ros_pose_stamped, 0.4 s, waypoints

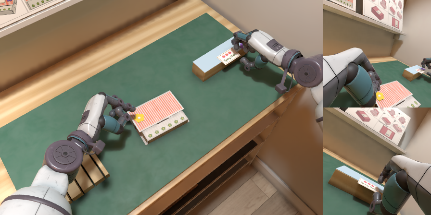R 677 -406 870, 61 4 -79, 79 -2 61, 15, tips 24 33 133, 26 83 135, 8 54 93. L 708 12 892, -9 -78 -62, -91 32 -27, 0, tips 30 -54 100, 26 -59 153, 9 -54 93. Base. Camera 301 190 1579, 44 -31 -84, -61 -79 -2
right_pose: {position: {x: 0.6770, y: -0.4057, z: 0.8695}, orientation: {x: 0.672, y: 0.667, z: 0.244, w: 0.211}}
right_gripper: {position: 0.0154}
right_thumb: {thumb_x: 0.0244, thumb_y: 0.0329, thumb_z: 0.1327}
right_index: {index_x: 0.0257, index_y: 0.0831, index_z: 0.1350}
right_middle: {middle_x: 0.0085, middle_y: 0.0543, middle_z: 0.0927}
left_pose: {position: {x: 0.7079, y: 0.0116, z: 0.8923}, orientation: {x: 0.471, y: -0.766, z: 0.344, w: 0.269}}
left_gripper: {position: 0.0000}
left_thumb: {thumb_x: 0.0298, thumb_y: -0.0538, thumb_z: 0.1000}
left_index: {index_x: 0.0260, index_y: -0.0594, index_z: 0.1535}
left_middle: {middle_x: 0.0088, middle_y: -0.0543, middle_z: 0.0929}
base: {forward: 0.0000, left: 0.0000, turn_left: 0.000}

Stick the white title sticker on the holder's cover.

right_pose: {position: {x: 0.6885, y: -0.4071, z: 0.8539}, orientation: {x: 0.673, y: 0.666, z: 0.242, w: 0.212}}
right_gripper: {position: 0.0149}
right_thumb: {thumb_x: 0.0246, thumb_y: 0.0333, thumb_z: 0.1326}
right_index: {index_x: 0.0257, index_y: 0.0831, index_z: 0.1349}
right_middle: {middle_x: 0.0085, middle_y: 0.0543, middle_z: 0.0930}
left_pose: {position: {x: 0.7071, y: 0.0121, z: 0.8919}, orientation: {x: 0.470, y: -0.767, z: 0.344, w: 0.270}}
left_thumb: {thumb_x: 0.0299, thumb_y: -0.0548, thumb_z: 0.0996}
left_index: {index_x: 0.0258, index_y: -0.0594, index_z: 0.1536}
left_middle: {middle_x: 0.0088, middle_y: -0.0543, middle_z: 0.0928}
base: {forward: -0.0003, left: 0.0001, turn_left: 0.001}
